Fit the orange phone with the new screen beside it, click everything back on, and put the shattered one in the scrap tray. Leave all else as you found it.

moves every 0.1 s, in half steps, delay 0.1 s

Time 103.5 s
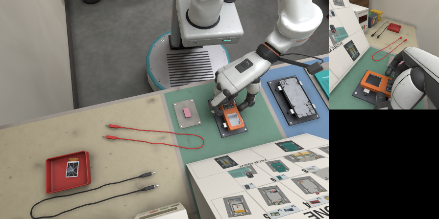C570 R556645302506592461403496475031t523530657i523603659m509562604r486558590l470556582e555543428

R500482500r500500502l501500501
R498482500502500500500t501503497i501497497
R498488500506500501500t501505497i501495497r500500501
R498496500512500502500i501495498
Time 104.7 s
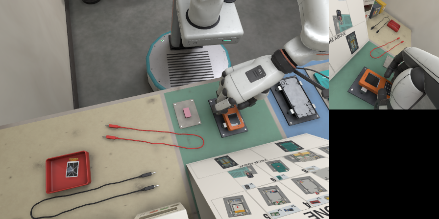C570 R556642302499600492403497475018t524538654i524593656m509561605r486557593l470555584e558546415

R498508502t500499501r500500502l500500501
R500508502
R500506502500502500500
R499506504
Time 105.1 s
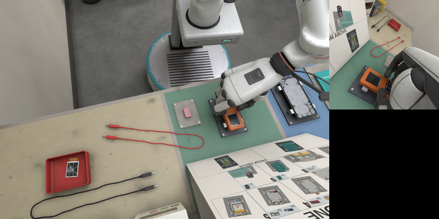C570 R556644302499600492403497475018t524539654i524595656m509561606r486557594l470556585e559546414

R499508504500502500500
R499510504
R499512504t500498501i500500501
R499516504
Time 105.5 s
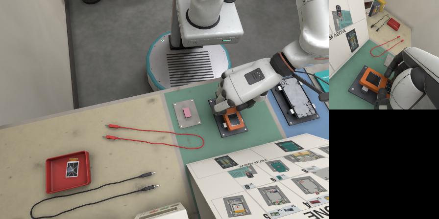C570 R556644303499600492403497476017t524539654i524595656m509561606r486557594l470556585e559546414

R499518504t500498502
R499520504i499500502
R499522504502502500500t500498503
R499524504
R499526504
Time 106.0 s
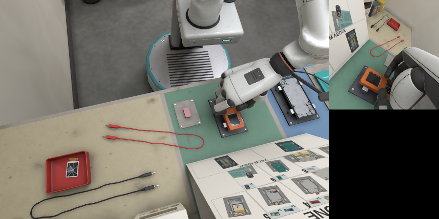C570 R556644302499600491403497476018t524539653i524595655m509561606r486557594l470556585e559546414

R499524504t500498504
R499516504t501497504i499500503
R499506504502500500500t501493504i499504503
R497494504t500491503i498506502
R497484506t500490503i499507502
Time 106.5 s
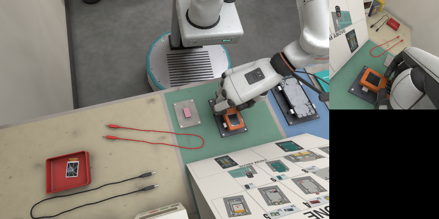C570 R556644303499600492403497476018t524539655i524594657m509561606r486557594l470556585e559546414

R498474510i499504500
R498472512t500501499i500500499
R497482508t500504497i501499498
R497494504
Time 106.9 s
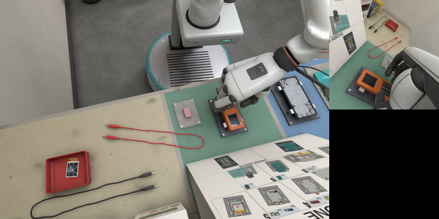C570 R555639304499600492403497476030t524530657i523601658m509561606r486557594l470556585e558545416

Ri500499499
hold
R500500502500498500500i500497500
R500504498t500502500i500499500
R501510494500496500500t500508498i501495498m500500498r500500498l500500499
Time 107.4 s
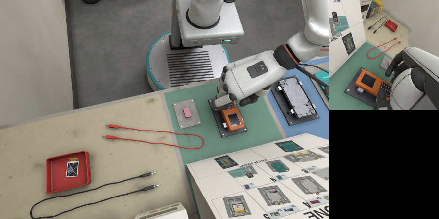C570 R555639304499600492403497476025t524534654i524599656m509561606r486557594l470556585e558545417

R499514492500496500500t500503500i500498500m499500500r500499500l501500500
R499514494500496500500t500504499i500495499m500500499r500500499l500500499
R501510496t501510498i502490497m500500496r500501496l500501497
R500508500t500499500i500499500m500501500r500500501l500500501
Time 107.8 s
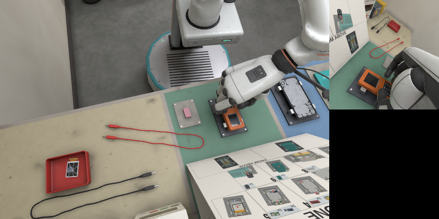C570 R556642303499600493404497473018t524538654i524595656m509561605r486557593l470556584e558546415

R500508502t500497502i499503502r500500502
R498508502l500499502
R500506502500504500500t500498501m500500501
R499506504500506500500i500501500
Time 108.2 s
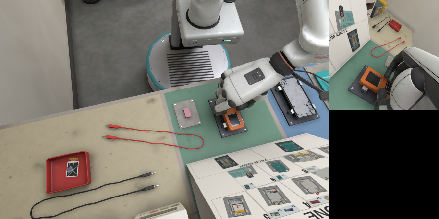C570 R556644302499600493404497473018t524539654i524594656m509562605r486557594l470556585e558546415

R499508504500504500500l501500500
R499512504
R499514504
R499516504t500498502
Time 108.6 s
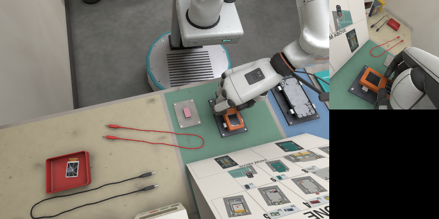C570 R556644303499600492403497476018t524539653i524595656m509562605r486557594l470555585e559546414

R499518504
R499520504i499501502
R499522504t500498503
R499524504502502500500t500497503
R499526504t501497504
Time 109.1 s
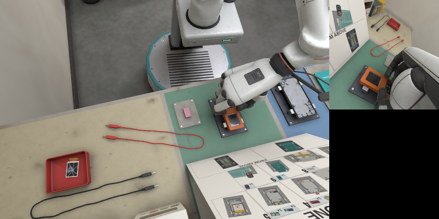C570 R556644303499600492403497476018t524539653i524595655m509562605r486557594l470555585e559546414

R499524504i499501503
R497514504
R497504504502500500500t501492504i499505503
R497492504t501490503i499507502
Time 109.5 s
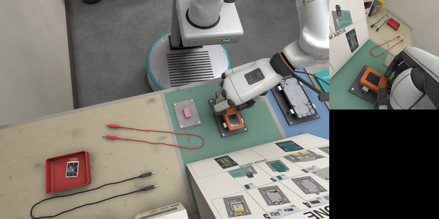C570 R556644303499600492403497476018t524539654i524594656m509562605r486557594l470555585e559546414

R499482506t500490503i499508502
R499474508500500500500t500493501i500502499
R496472511t499501498i500499498
R496482509t499504497i500498498
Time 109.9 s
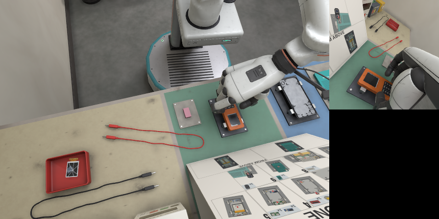C570 R556641304499600492403497476031t524529657i523602658m509562605r486557594l470555585e558546416

hold
hold
Rt500501500
R498496500
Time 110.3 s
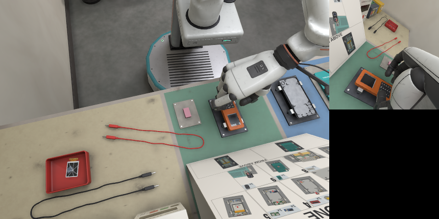C570 R555639305499600492403497476027t523533654i523600656m509562605r486557594l470555585e558545417

R498486502
R497472506t500498501i500502501
R493460517492500499500t497493511i498507511
R488454532485500495500t498490518i498513521
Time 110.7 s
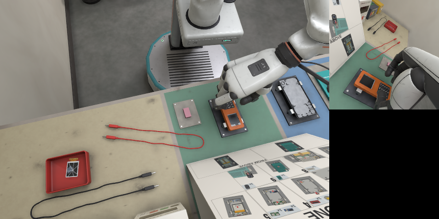C570 R555636305499600492403497476027t523533655i523600656m509562605r486557594l470555585e557545418

R481450547477500494500t499487518i499511517
R478450555473500493500t502485510i500515508
R478456553475500493500t500481505i500516502
R481464545479502494500t502482501i500519501
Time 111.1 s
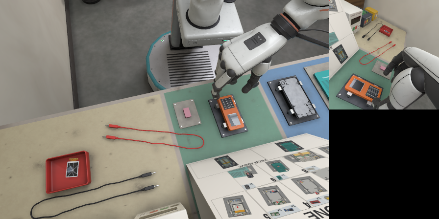C570 R551624314504596474403497476055t522515676i521620677m509562605r486557594l470555585e550542443

R486472534484502497500t501482500i500517500
R490480523490500498500t499484500i500516499
R494492511496500499500t498485498i500513498
R497498504
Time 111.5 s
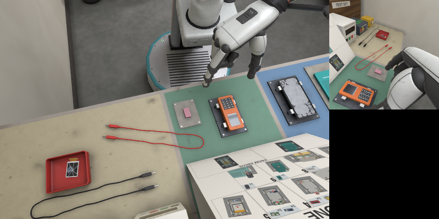C570 R549619320506593463403497477087t523494677i521642678m509562605r486557594l470555585e546543453

Rt500495499
hold
hold
hold
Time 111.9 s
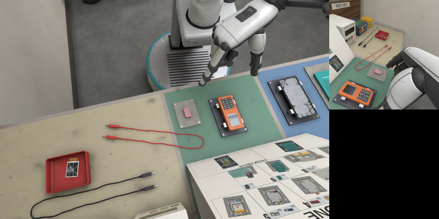C570 R549618320506593463403497477100t521484675i521648676m509562605r486557594l470555585e546543454

Ri502500500m500500506r500499501
Ri504500500m499504529r500497516l501498505
Ri507501500m497533559r498510552l501500536
Ri507501500m497567561r495557575l496533565
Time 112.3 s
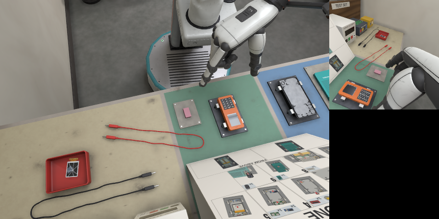C570 R549618320506593463403497477100t521484675i524648676m508563626r486554605l471553589e546543454

Rm498579538r496589558l488582556
Rm500553512r499576523l489587522
Rm500525501r501533501l495551496
Rr500514497l500517493
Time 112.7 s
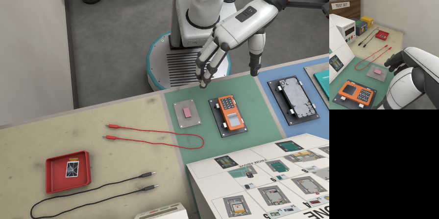C570 R549619320506593463403497477136t521484675i530649676m505645678r482641675l460636651e546543454

Rl500507496
Rr500506499
hold
hold
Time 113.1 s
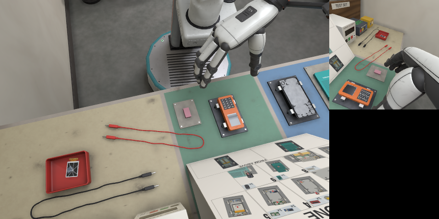C570 R549619320506593463403497477136t521484675i530649676m505649678r482650673l460644648e546543454

hold
hold
hold
hold
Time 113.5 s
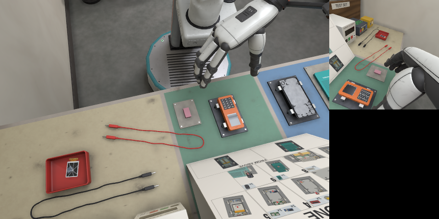C570 R549619320506593463403497477136t521484675i530649676m505649678r482650673l460644648e546543454

hold
hold
hold
hold
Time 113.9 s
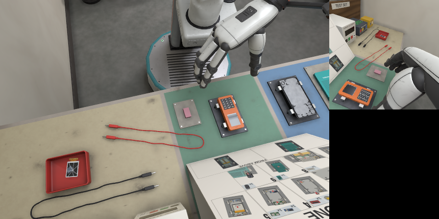C570 R549619320506593463403497477136t521484675i530649676m505649678r482650673l460644648e546543453

done
